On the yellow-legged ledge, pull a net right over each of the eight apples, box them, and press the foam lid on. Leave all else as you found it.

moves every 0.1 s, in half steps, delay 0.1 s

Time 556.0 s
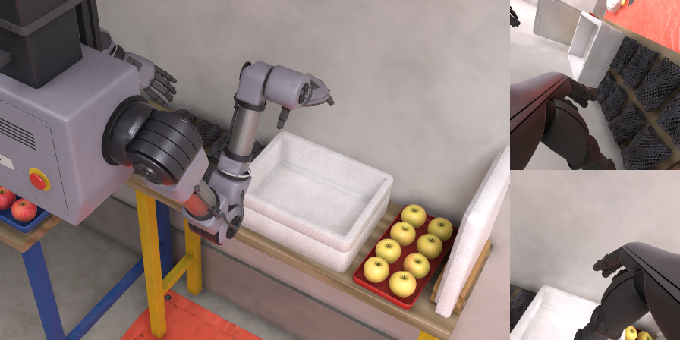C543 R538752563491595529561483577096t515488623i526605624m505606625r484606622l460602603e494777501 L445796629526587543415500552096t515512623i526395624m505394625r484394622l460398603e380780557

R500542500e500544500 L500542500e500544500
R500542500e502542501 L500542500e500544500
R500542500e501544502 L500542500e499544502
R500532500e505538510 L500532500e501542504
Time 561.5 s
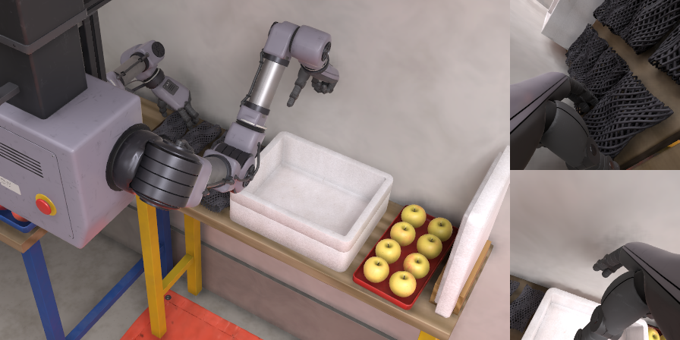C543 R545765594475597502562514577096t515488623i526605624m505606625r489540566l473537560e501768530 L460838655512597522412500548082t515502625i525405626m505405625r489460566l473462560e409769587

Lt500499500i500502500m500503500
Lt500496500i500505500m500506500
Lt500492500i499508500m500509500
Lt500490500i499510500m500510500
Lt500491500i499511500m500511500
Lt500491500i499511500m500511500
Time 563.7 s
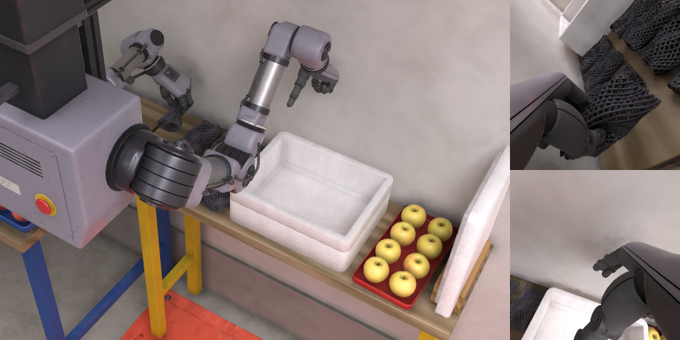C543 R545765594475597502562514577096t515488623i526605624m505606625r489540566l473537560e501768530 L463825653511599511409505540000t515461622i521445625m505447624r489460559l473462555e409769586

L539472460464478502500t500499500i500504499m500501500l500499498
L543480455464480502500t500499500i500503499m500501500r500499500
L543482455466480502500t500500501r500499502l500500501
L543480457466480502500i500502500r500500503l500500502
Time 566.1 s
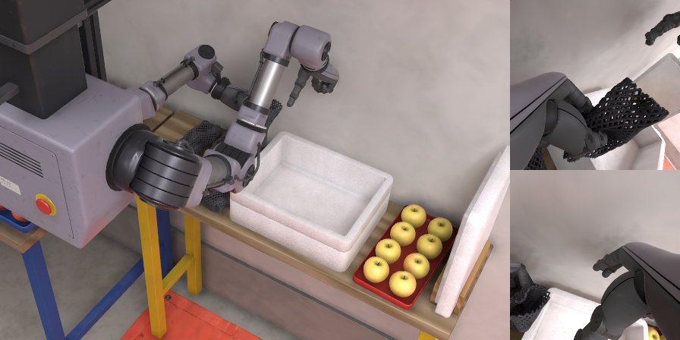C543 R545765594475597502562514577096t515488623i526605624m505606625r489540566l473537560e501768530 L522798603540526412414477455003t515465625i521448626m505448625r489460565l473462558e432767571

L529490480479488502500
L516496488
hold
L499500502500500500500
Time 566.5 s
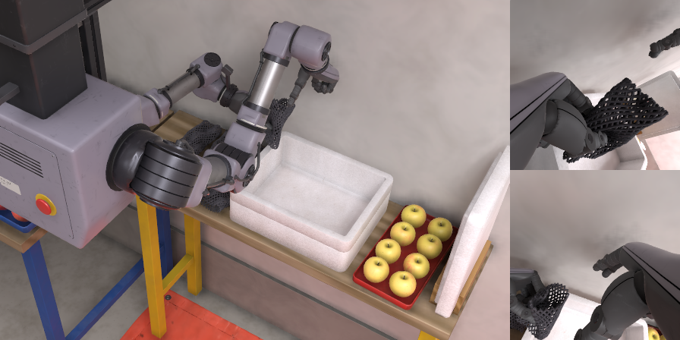C543 R545765594475597502562514577096t515488623i526605624m505606625r489540566l473537560e501768530 L528796599545515412417470452003t515465625i521448626m505448625r489460565l473462558e433768568

hold
R500504500 L506500500503500497500
R498512499501498496500 L526500497509496490500
R494522498505494491500 L545500497515494484500
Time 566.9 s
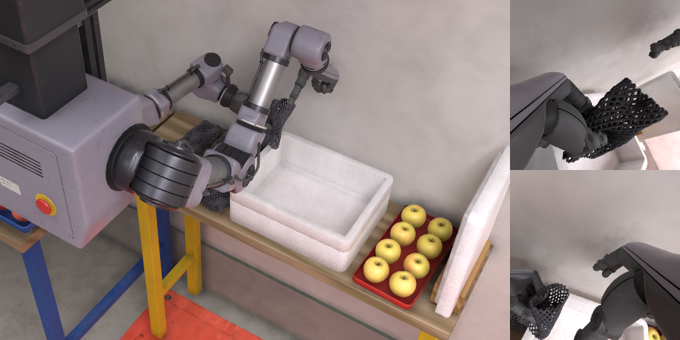C543 R545765594476597502562514577096t515488623i526605624m505606625r489540566l473537560e501769530 L529796599546516413417472451003t515465625i521448626m505448625r489460565l473462558e434767569

R492532498507490485500 L554500495517494480500
R490544499507490485500 L545500497516494482500
R491554503504494489500 L525500499
R491558503501498496500
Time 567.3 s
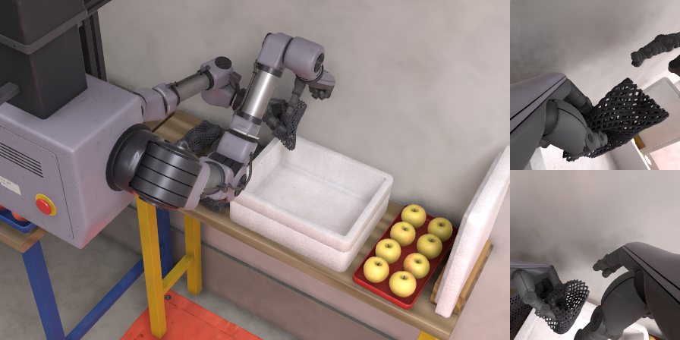C543 R544772594484599505558505581096t515488623i526605624m505606625r489540566l473537560e494775526 L538796599552519416417489446003t515465625i521447626m505448625r489460565l473462558e438760572

R493558504 L502500501
R494550505 L502500501
R494546505
R494540505
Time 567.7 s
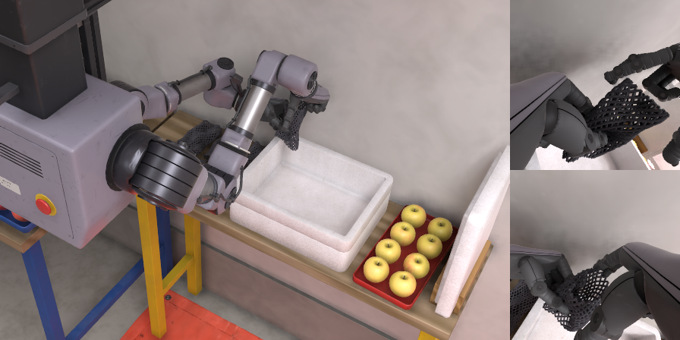C543 R543784595485599505558504582096t515488623i526605624m505606625r489540566l473537560e491779522 L539796599552519417417489446003t515465625i521447626m505448625r489460565l473462558e438759572

R496530505
R499522504
hold
hold
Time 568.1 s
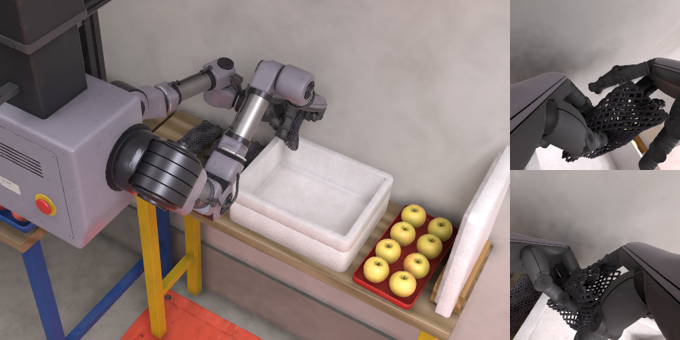C543 R542790596485599505558504582096t515488623i526605624m505606625r489540566l473537560e489781521 L539796599552519417417489446003t515465625i521447626m505448625r489460565l473462558e438759572

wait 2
Rt500501500i500499500m500499500
Rt500504501i500496501m500495500
Rt500507501i499493501m500492500
Rt500509501i499491501m500490500
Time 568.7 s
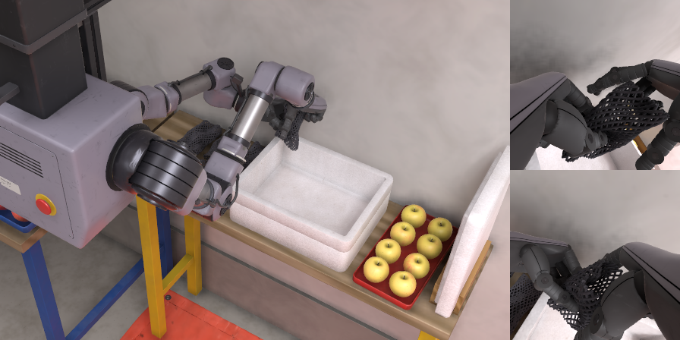C543 R542789596485599505558504582096t515490624i526603625m505603625r489540566l473537560e489781521 L539796599552519417417489446003t515465625i521447626m505448625r489460565l473462558e438759572

Rt500511500i499490500m500490500
Rt500511500i499490500m500490500
Rt500511500i499490500m500489500
Rt500510500i499490500m500489500
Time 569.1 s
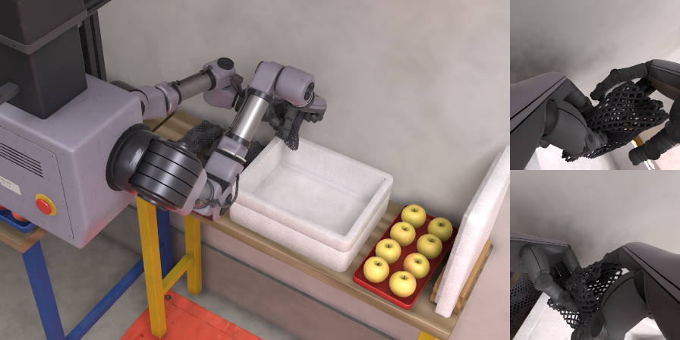C543 R542789596485599505558504582071t515504624i524589626m505590625r489540566l473537560e489781521 L539796599552519417417489446003t515465625i521447626m505448625r489460565l473462558e438759572

Rt500511500i499490500m500489500
Rt500511500i499490500m500489500
Rt500510500i499489500m500489500
Rt500510500i499489500m500489500
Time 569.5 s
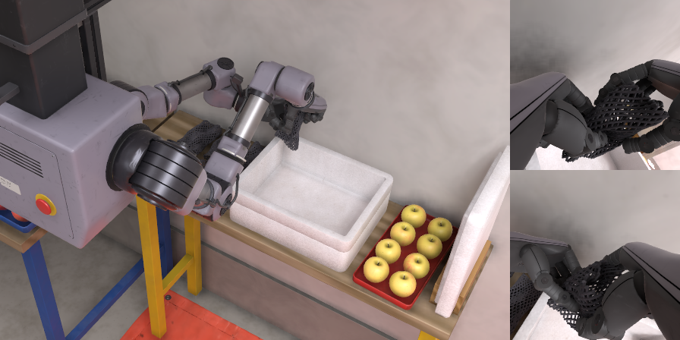C543 R542789596485599505558504582044t515517624i523576626m505576625r489540566l473537560e489781521 L539796599552519417417489446003t515465625i521447626m505448625r489460565l473462558e438759572

Rt500509500i499489500m500489500
Rt500510500i499489500m500489500
Rt500510500i499493499m500495500
Rt500509500i499493499m500495500
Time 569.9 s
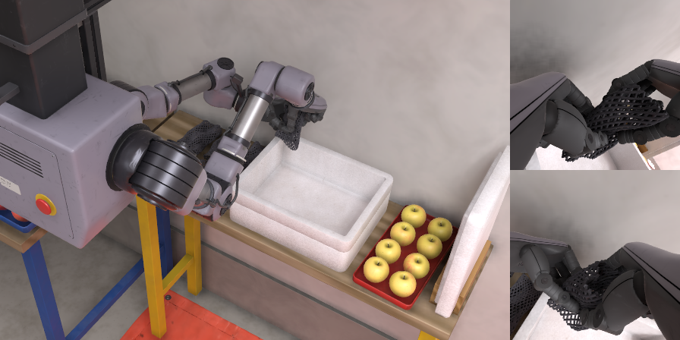C543 R542789596485599505558504582023t515527624i522565626m505564626r489540566l473537560e489781521 L539796599552519417417489446003t515465625i521448626m505448625r489460565l473462558e438759572

Rt500504500m500496500 Lt500497499
Rt500503499m500498499
Rt502519493i499490497m500490496r500500498l500501498
Rt504531485i499484493m500485492r500500497l500500497
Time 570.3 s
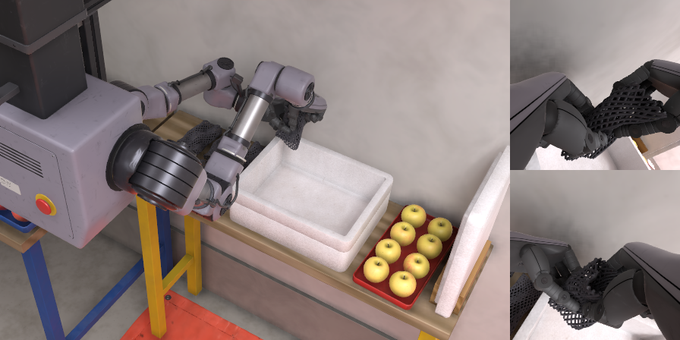C543 R542789596485599505558504582008t515535624i521558625m505558625r489540566l473537560e489781521 L539796599552519417417489446003t515465625i521448626m505448625r489460565l473462558e438759572

Rt503525489i499487495m500489495r500500497
Rt503519492i499490496m500492496r500500497l500500498
Rt502515494i499492497m500494497r500500497l500500498
Rt502512496i499493498m500495498r500500497l500500498
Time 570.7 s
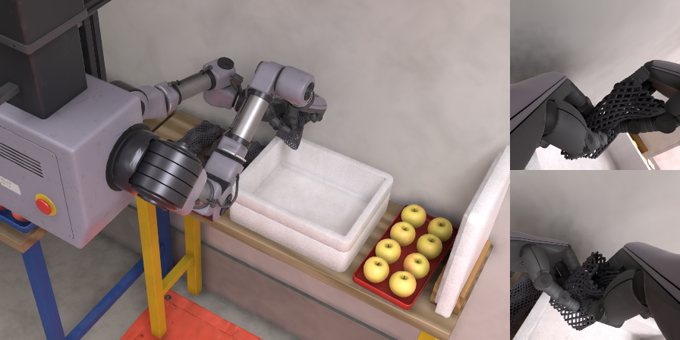C543 R542789596485599505558504582001t515540623i521556625m505555624r489540562l473537556e489781521 L539796599552519417417489446003t515465625i521446626m505448625r489460565l473462558e438759572

Rt501508498i500495499m500497499r500500497l500500498
Rt501504499i500496499m500498500r500501497l500500498 Ll500500501
R501500498t501503499i500497499m500499500l500501498 Lt500504501i500495501m500493502
Rt501502500r500501499 Lt500520502i502478502m500475503r500500501
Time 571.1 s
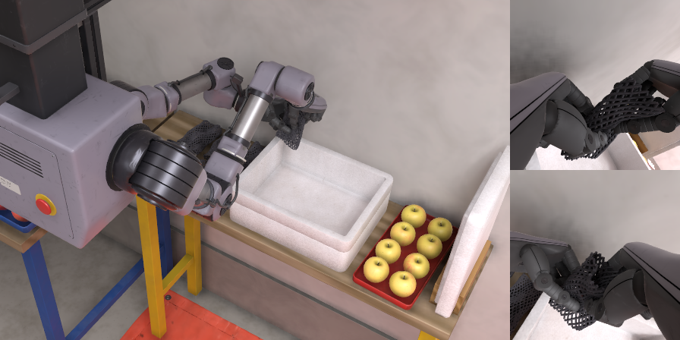C543 R542789596485599505558504582002t515539623i521556625m505555624r489540559l473537554e489781521 L539796599552519417417489446003t515465624i521446626m505448625r489460565l473462558e438759572

R504502495t500501500i500498499m500499500r500501500l500501500 Lt500533500i503468501m500467501l500500501
R506502494r500500502l500501501 Lt500531498i503468498m500468498
R512502483t500501500i500499500m500501500r500500503l500500502 Lt500519498i502478497m500479497
R517502472r500499503l500500502
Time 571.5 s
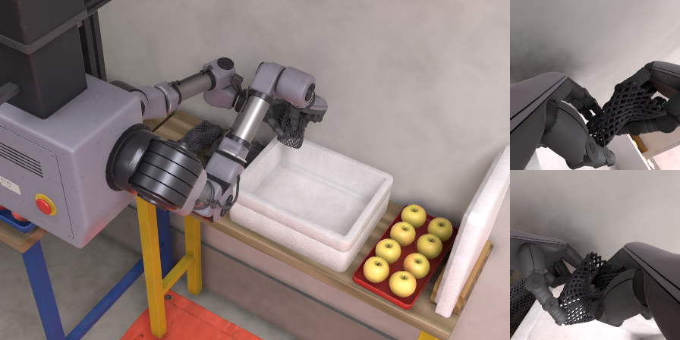C543 R542790595485599505558504582003t515538624i521556625m505555625r488542558l473539553e490781520 L539796599552519417417489446063t515494625i524416628m505416627r489460565l473462559e438759572

R524502461r500499503l500499502 L491502503504502499500
R529504454500502500500t500501500m500499500l500500502 L476506509513506498500
R544504438499510498500r500500502 L457510516521512498500
R558508419497520497500l500500502 L442510520530516497500
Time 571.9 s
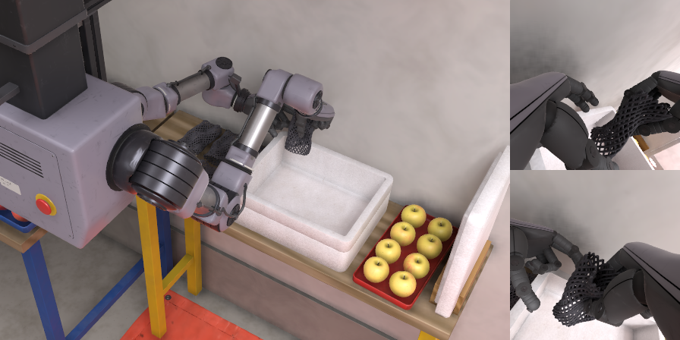C543 R548790586486599506559504581004t515537624i521556625m505556625r489540562l473538556e496785512 L536797600550523417415493447082t514502624i525405625m505405625r489460566l473462559e436762572

R567506410497526497500r500500501 L433512519534518498500
R568504408497526497500r500500501 L432512519534518498500
R567500410495526494500 L431512521534520498500
R567498410495526494500 L433510521534520498500
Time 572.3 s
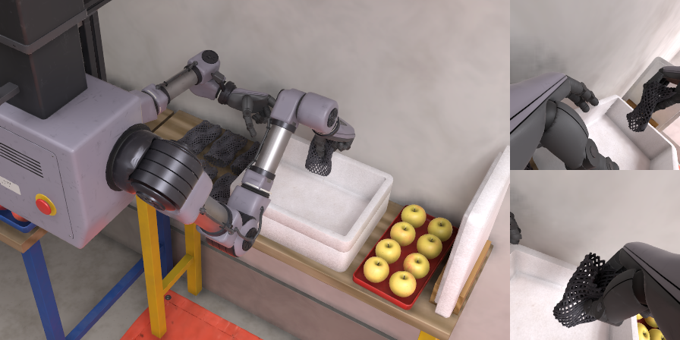C543 R560791570489599506570504571004t515537624i521556625m505556625r489541564l473538558e505789500 L524800604541540418410504456082t514502624i525405625m505405625r489460566l473462559e431767571

R567500410495526494500 L432510519534520498500
R568500408494526494500 L430510516534518498500
R567500405494526492500 L428510516534518498500
R565500405494528492500 L428510518534518498500
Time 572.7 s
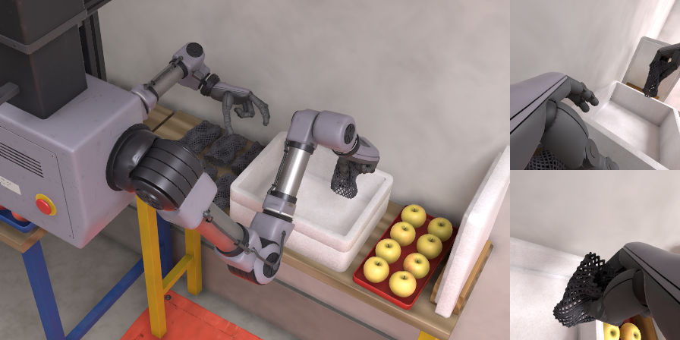C543 R575791549494600504584503554004t515537624i521556625m505556625r489541564l473538558e520788476 L507803609531561427405516473082t514502624i525405625m505405625r489460566l473462559e423774572

R558508407494528494500r500500501 L431510514534520498500
R552520405494530494500 L430510516534520498500
R541540408495532496500 L431508514534518500500
R532558416497532497500 L429510514534518500500
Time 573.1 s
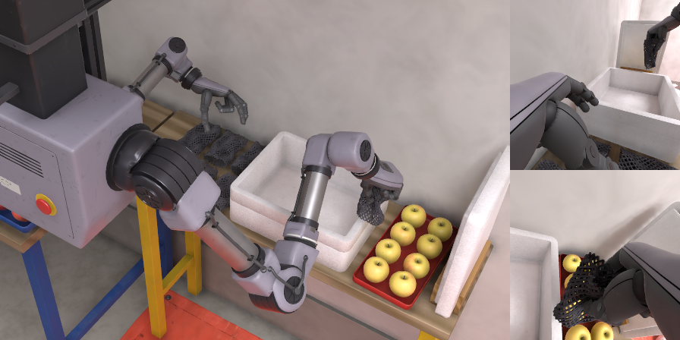C543 R586793531499600501592501539004t515537624i521556625m505556625r489541565l473538558e527783459 L494805612524576439403522488082t514502624i525405625m505405625r489460566l473462559e418777571

R521564431499528498500 L427508513535518500500
R512556455501520498500 L427510513535518500500
R505536478502512501500 L427508513534518500500
L429508514534520500500
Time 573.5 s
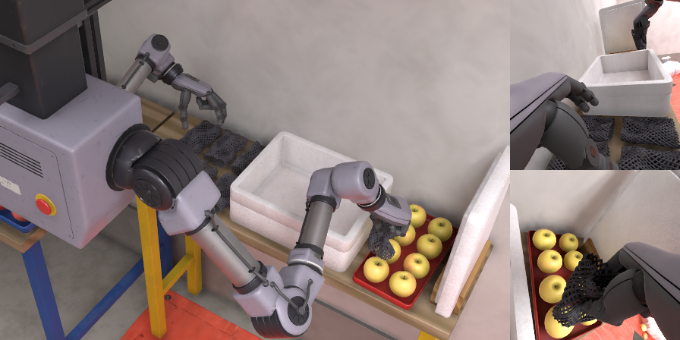C543 R591806517500600500598500519004t515537624i521556625m505556625r489541565l473538558e527779442 L477808616518590460403523508082t514502624i525405625m505405625r489460566l473462559e409784569

L431508513534520500500
L430510510535518500500
L428510509535518502500
L428512509535518502500
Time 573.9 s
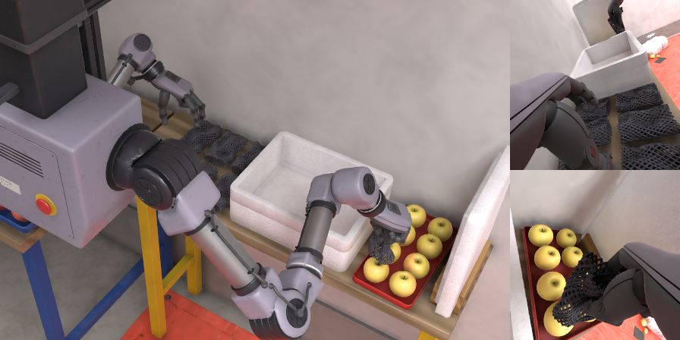C543 R591806517500600500598500518004t515537624i521556625m505556625r489541565l473538558e527779442 L463810620514597482405519526082t514502624i525405625m505405625r489460566l473462559e399788567

R500500500 L434514509533518502500
L437516508533518502500
L440522505535520502500
L444528504533520502500
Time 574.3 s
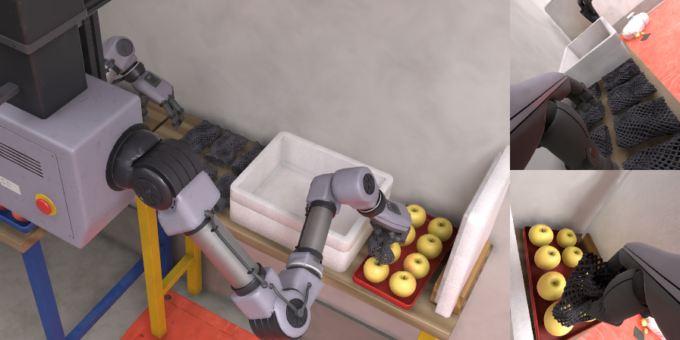C543 R591806516500600500598500518004t515537624i521556625m505556625r489541565l473538558e527779442 L449813622512599504410509542082t514502624i525405625m505405625r489460566l473462559e389792564

L460530502527516500500
L475530501523512501500
L487520500515506500500
hold
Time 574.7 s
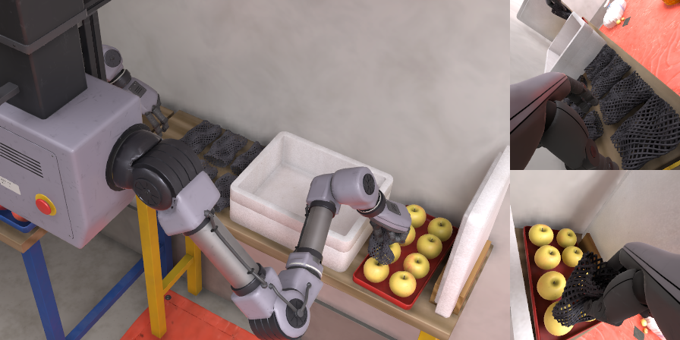C543 R591806516500600500598500518004t515537624i521556625m505556625r489541565l473538558e527779442 L441819623513597521415500552082t514502624i525405625m505405625r489460566l473462559e383794559

hold
hold
R500510500
R502522501
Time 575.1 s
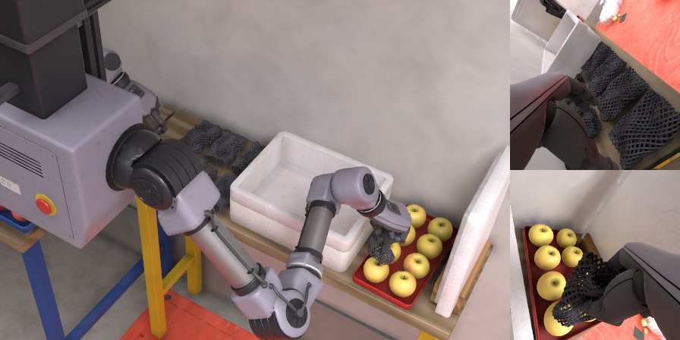C543 R591806516500600500598500518004t515537624i521556625m505556625r489541565l473538558e527779442 L441819623514597522415500552082t514502624i525405625m505405625r489460566l473462559e383794559

R501534502
R501536502
R500536500
R500534500
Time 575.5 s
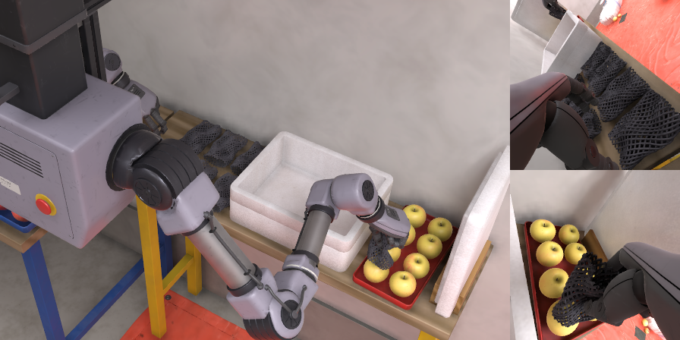C543 R591812517500600500598500518004t515537624i521556625m505556625r489541565l473538558e524782444 L441819623513597522415500552082t514502624i525405625m505405625r489460566l473462559e383794559

R499532498
R497528497
R496528493
R496528493
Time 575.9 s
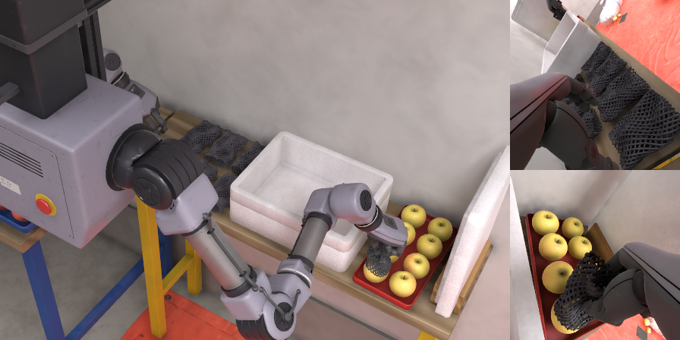C543 R591819516500600500598500518004t515537624i521556625m505556625r489541565l473538558e520785444 L441819623513597522415500552082t514502624i525405625m505405625r489460566l473462559e383794559

R497526497
R497522503
R496516507
R498512508
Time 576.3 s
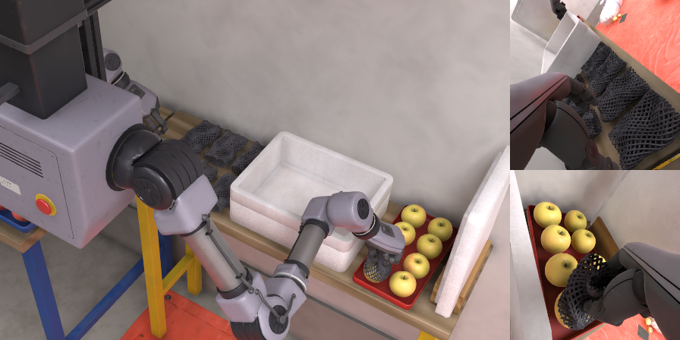C543 R590824516500600500598500518004t515537624i521556625m505555625r489541565l473538558e517787446 L441819623513597522415500552082t514502624i525405625m505405625r489460566l473462559e383794559

hold
R499502502
hold
hold
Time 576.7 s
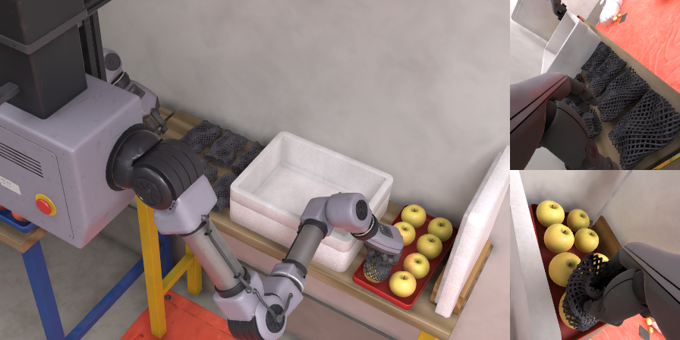C543 R590825517500600500598500518004t515537624i521556625m505555625r489541565l473538558e517787447 L441819623513597522415500552082t514502624i525405625m505405625r489460566l473462559e383794559

R500502500t500501500
R499506502t500495500i500504500m500505500l500500501
R499510502t500486501i501514501m500515501r500499501
R499512502t500481500i502520500m500520500
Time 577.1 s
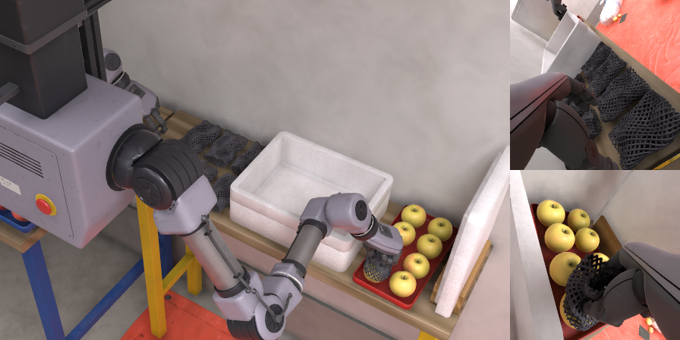C543 R590826517500600500598500518009t515535624i521558625m505558625r489541565l473538558e516788447 L441819623513597522415500552082t514502624i525405625m505405625r489460566l473462559e383794559

R500516500t500483500i502518500m500517500
R500520500t500487499i501513499m500512500
R500522500t500491499m500505500
R501526498t500495499i500501500m500501500
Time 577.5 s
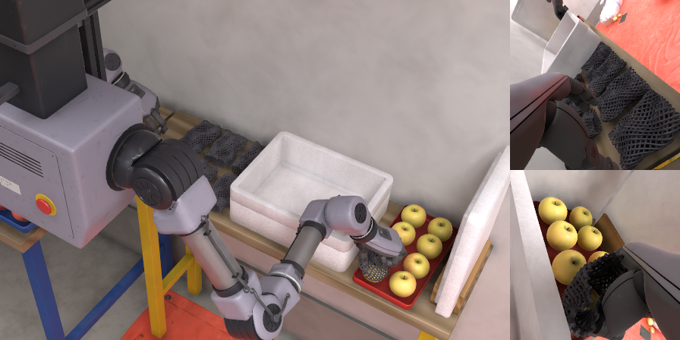C543 R590829518500600500598500518054t514511624i524580625m505579625r489540566l473538559e515789448 L441819624514597522415500552082t514502624i525405625m505405625r489460566l473462559e383794559

R499528498i500497500m500498500
R500524500t501502500i500499500m500499500
R500522500t500509501i500499500m500498500r500501499l500500499 L500500500
R501524498r500500497l500500498
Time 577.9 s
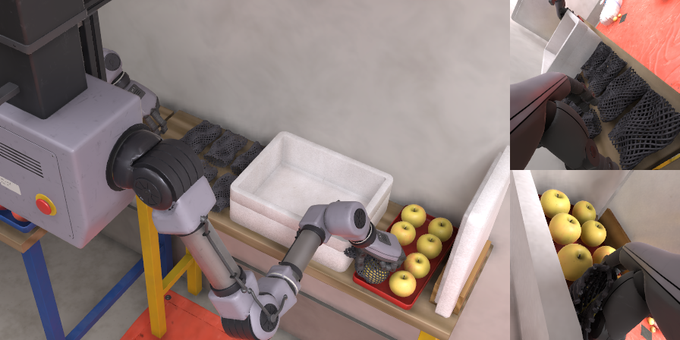C543 R590833517500600500598500518057t515508624i523579625m505581626r489540566l473538559e513790449 L441819623514597522415500552082t514502624i525405625m505405625r489460566l473462559e383794559

R501524498
R501522498t500510500r500500497l500500498
R501518498m500495499l500500498
R501514498r500501498
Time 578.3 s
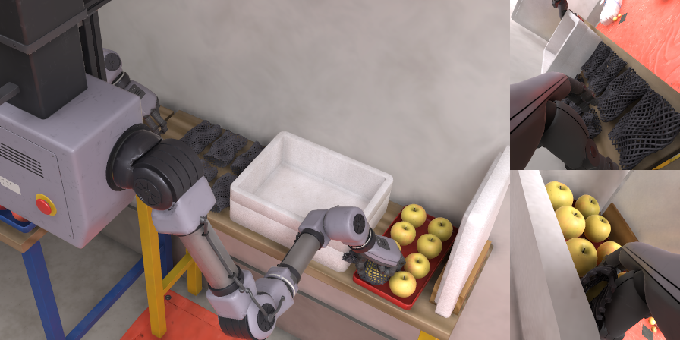C543 R590837517500600500598500518055t515511624i523580625m505582626r489540562l473538556e512791450 L441819623513597522415500552082t514502624i525405625m505405625r489460566l473462559e383794559

hold
hold
hold
hold
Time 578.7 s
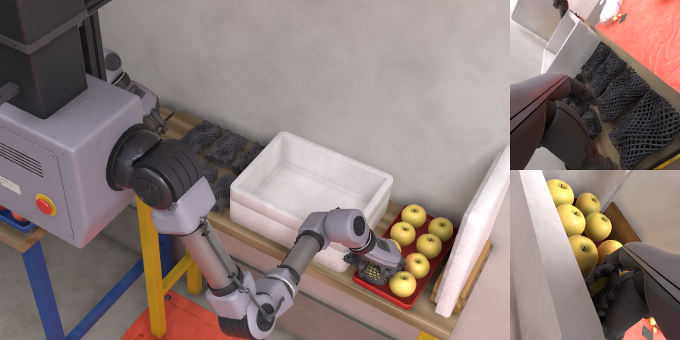C543 R590838517500600500598500518054t515512624i523580625m505581625r488541561l473538555e512791450 L441819623514597522415500552082t514502624i525405625m505405625r489460566l473462559e383794559

hold
R498498501t500505500i500499500m500498500
R498490501t500499500i500503500m500502500r500500502l500500502
R498478499t500495500i501507500m500506500r500499505l500500504
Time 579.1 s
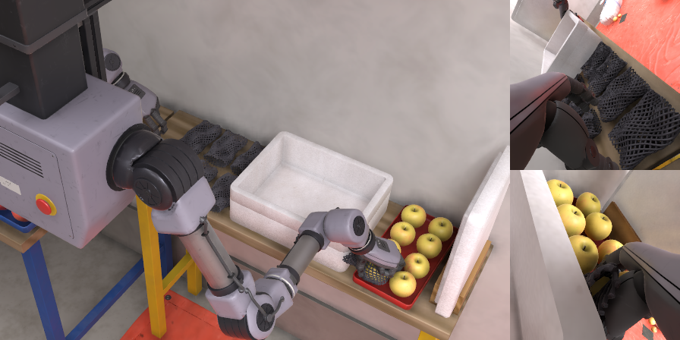C543 R590837517500600500598500518056t515511625i524581625m505582626r489541561l473538556e512791450 L441819623513597522415500552082t514502624i525405625m505405625r489460566l473462559e383794559

R500468500t500494500i501507500m500506500r500499505
R502462501t500495500i501506500m500505500
R500466500i500502500
R500474500t500499500m500501500
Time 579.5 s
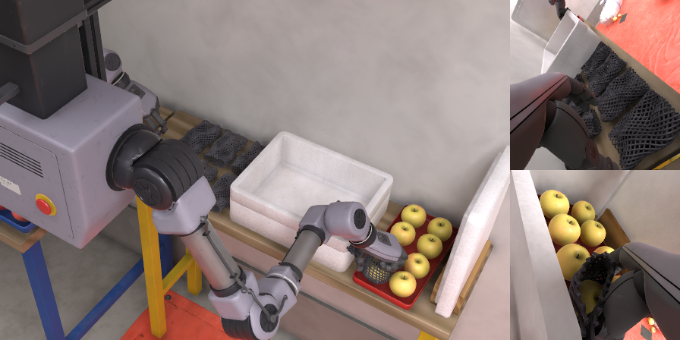C543 R590831517500600500598500518069t515505625i524589625m505589626r489540566l473538559e514789448 L441819623514597522415500552082t514502624i525405625m505405625r489460566l473462559e383794559

R500486500i500499500
hold
hold
hold
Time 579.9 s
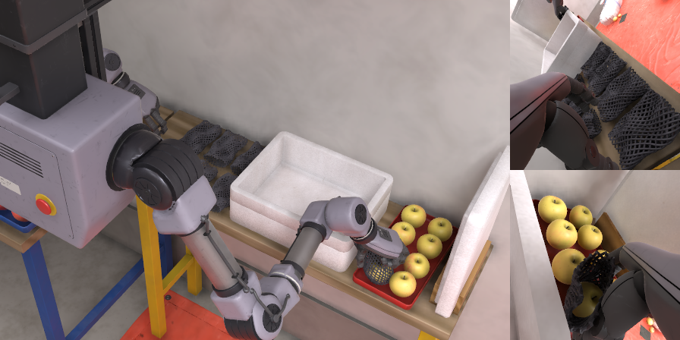C543 R590829517500600500598500518069t515505624i524588625m505589626r489540566l473538559e515789448 L441819623513597522415500552082t514502624i525405625m505405625r489460566l473462559e383794559

R499504502t500503500i500497500m500497500
R499506504t500507500i499493500m500493500
R499510504t500510500i499490500m500490500
R499512502t500511500i499489500m500489500
R500518500t500502500i500499500m500498500
